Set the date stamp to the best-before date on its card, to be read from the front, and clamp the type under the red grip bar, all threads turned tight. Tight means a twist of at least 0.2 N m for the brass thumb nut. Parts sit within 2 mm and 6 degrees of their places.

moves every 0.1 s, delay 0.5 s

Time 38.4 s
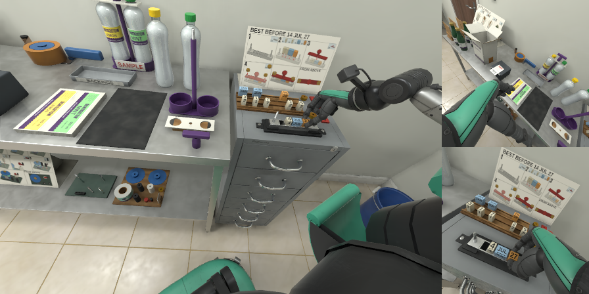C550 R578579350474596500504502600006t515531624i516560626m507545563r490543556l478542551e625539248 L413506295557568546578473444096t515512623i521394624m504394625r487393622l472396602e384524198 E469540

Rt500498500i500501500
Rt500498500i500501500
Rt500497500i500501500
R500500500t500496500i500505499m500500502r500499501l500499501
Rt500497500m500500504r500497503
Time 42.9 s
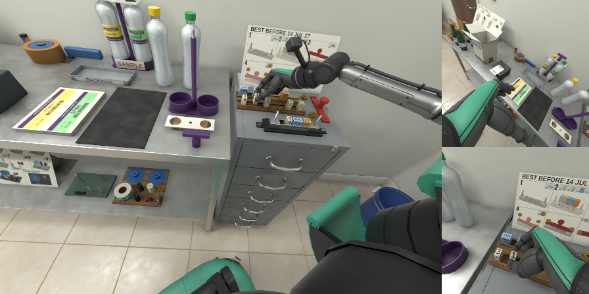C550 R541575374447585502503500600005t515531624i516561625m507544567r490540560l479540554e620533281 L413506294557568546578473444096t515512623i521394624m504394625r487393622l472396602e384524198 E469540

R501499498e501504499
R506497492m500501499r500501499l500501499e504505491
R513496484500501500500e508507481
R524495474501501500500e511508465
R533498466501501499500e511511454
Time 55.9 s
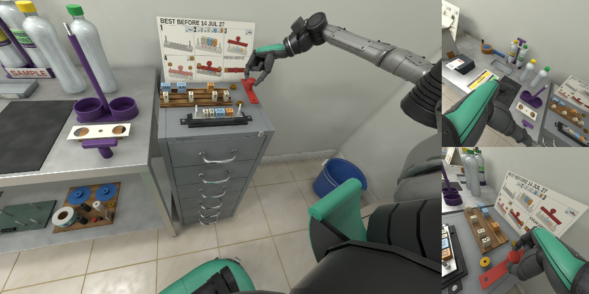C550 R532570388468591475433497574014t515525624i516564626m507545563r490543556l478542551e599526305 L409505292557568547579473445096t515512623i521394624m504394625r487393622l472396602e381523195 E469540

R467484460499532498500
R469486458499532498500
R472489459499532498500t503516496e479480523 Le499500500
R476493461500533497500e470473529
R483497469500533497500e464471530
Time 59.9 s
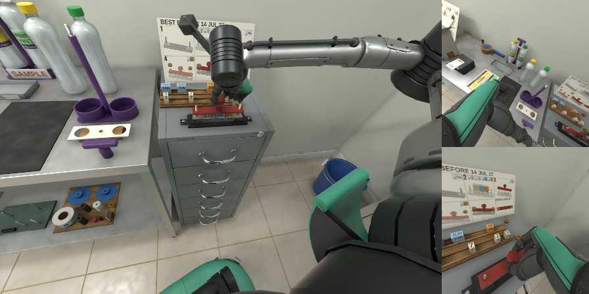C550 R505568352475593527564495577014t516525624i516564626m507545562r490543556l478542551e585516314 L409505292557568547579473445096t515512623i521394624m504394625r487393622l472396602e381523195 E469540

Rt500502500i500498500
Rt500499500i500501500
Rt500498500i501501500
Rt500498500i500502500
Rt500498500i500502500
Rt500493500i500509499m500499503r500498502l500499502
Ri500508499m500498507r500499504l501498503
Rt499497500m500499508r500498507l500499503
Ri499502500m500499507l501499505
R500496501500499500500m499500505r500500504l500499504
R500487503499497499500t500501500r500500502l500499504
R500482512498494497500t500501500r500500502
R501486528497489495500
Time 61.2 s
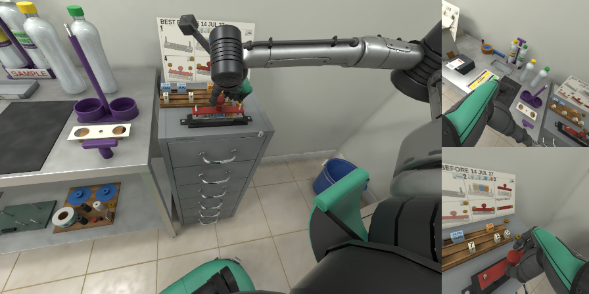C550 R505568351475593527564495577027t516517625i516575625m507543567r490542559l479540554e586516314 L409505292557568547579473445096t515512623i521394624m504394625r487393622l472396602e381523195 E469540

R504496543496485493500r500499501
R510504550496483492500r500499501
R515510551496483492500t500501500i500499500
R520515549497483492500t500506499i501494499l501500500e504505497
R522517547497483492500t500501500i500499500e502503499
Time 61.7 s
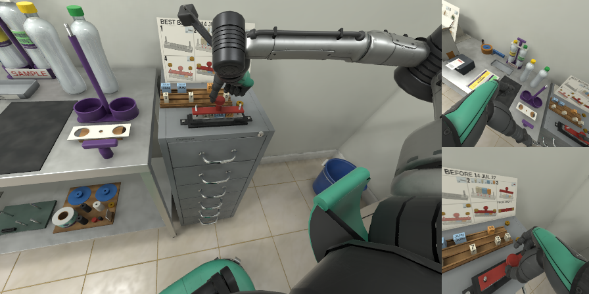C550 R505564353476594524560495580026t515518625i515576625m506543573r490541564l478539559e586515313 L409505292557568547579473445096t515512623i521394624m504394625r487393622l472396602e381523195 E469540

R521519545497483491500t500506499i500494499r500500499
R517519543497483491500t499499500i499501500r500501500
R513519539497483492500t500499500
R508516531497484493500i500502501r500500501
R504511519498488494500
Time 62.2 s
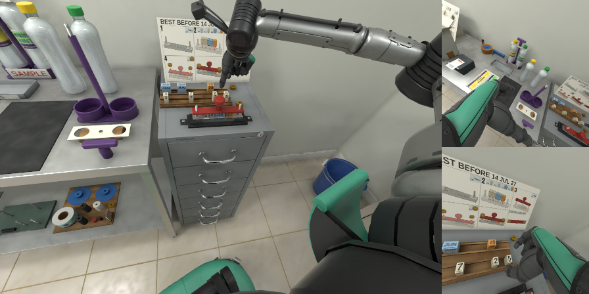C550 R512567379485598510532496595021t515521624i516573625m506543574r490540566l479539559e588518312 L409505292557568547579473445096t515512623i521394624m504394625r487393622l472396602e381523195 E469540

R501506509499492496500
R500503502500496499500
R500501500
hold
hold
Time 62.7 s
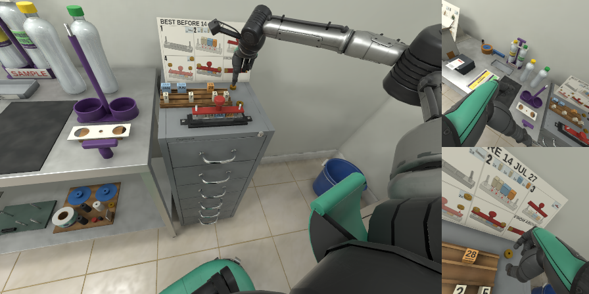C550 R519576397497600501505500600022t515521624i515574625m506543574r490541566l479539559e584519315 L409505292556568547579473445096t515512623i521394624m504394625r487393622l472396602e381523195 E469540

R500505501
R500510503
R500512503499500499500
R500512502t500502500i500496499
R500512500t500505500i500494499
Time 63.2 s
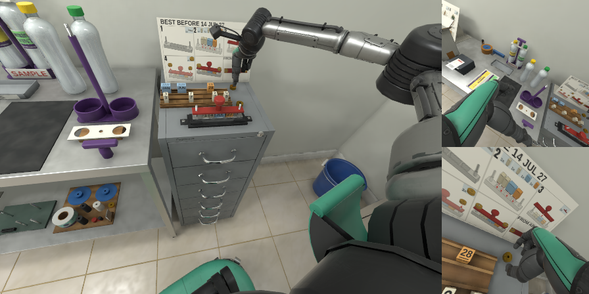C550 R519578399500600500497500600022t515521624i515574626m506543574r490540566l479539559e582519316 L409505292557568547579473445096t515512623i521394624m504394625r487393622l472396602e381523195 E469540

R500511500i500495500
R500506500t500504500i500497500
Rt500503500i500496500
Rt500503500i500496500
Rt500503500i500496500
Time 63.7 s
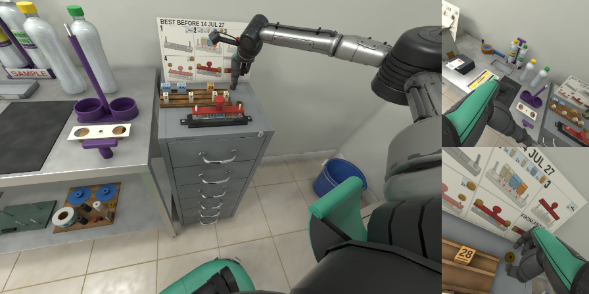C550 R519582400500600499497501600022t515521624i515573625m506543574r490540566l479539559e581521317 L409505292557568547579473445096t515512623i521394624m504394625r487393622l472396602e381523195 E469540

Rt500504500i500496500
Ri500495500
Rt500502499i500497499r500500499
R500499500t500507498i501492498m500500498r500500498l500500499
R500493500t501512496i502488496m501500497r500500497l500500497e500494499
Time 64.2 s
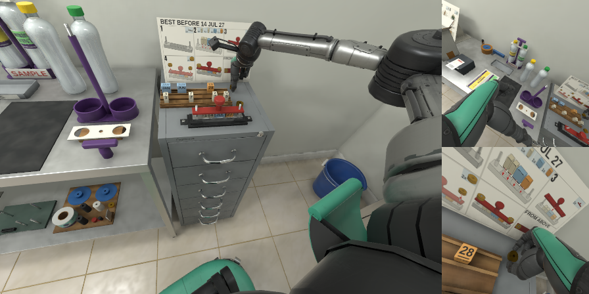C550 R519585400500600499497501600012t515527624i516567625m506543574r490540566l479539559e581522317 L409505292557568547579473445096t515512623i521394624m504394625r487393622l472396602e381523195 E469540

R500487500r500500497
R500484499t501513497i501488497m500500497r500500497l501501497
R500486499m500500497r500500497
R500490500m500500497r500500497l501501498
Rt501512497i502488496m500500497r500500497l500500498
hold
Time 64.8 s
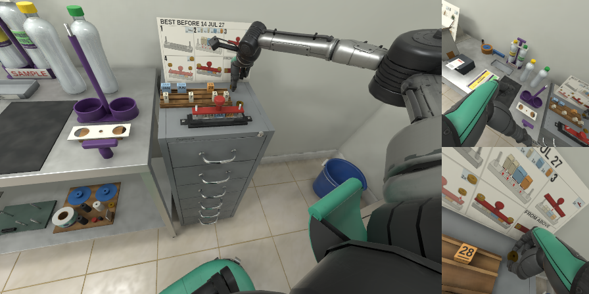C550 R519584400500600499498501600009t515529624i516564625m506543572r490540564l479539558e581521317 L409505292557568547579473445096t515512623i521394624m504394625r487393622l472396602e381523195 E469540

Rm500500497r500501497l500500498
hold
Lt517491502i501493497m500497500
Rm500501498r499501499l500501499 Lt548461497i502480490m500484497r499493498l499498499
Lt559431479i504471482m500471491r498479491l496494496
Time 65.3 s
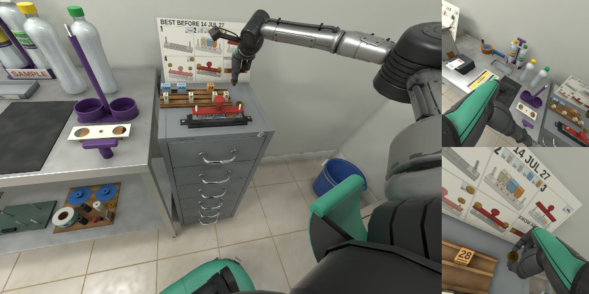C550 R519579400500600499497501600008t515530624i515564626m507543567r491540560l479540554e581519317 L409505292557568547579473445096t515512623i521394624m504394625r487393622l472396602e381523195 E469540

Lt537413459i505469476m500463482r497474486l492488490
Rm500501499r500501499l500501499 Lt498422456i504481482m500471481r496473481l491486488
Lt481452471m500486489l492487487
Lt483480489i500499499m501494494r499494495l496495494
Lt490495500i500504505m501506505r500502502l498498497
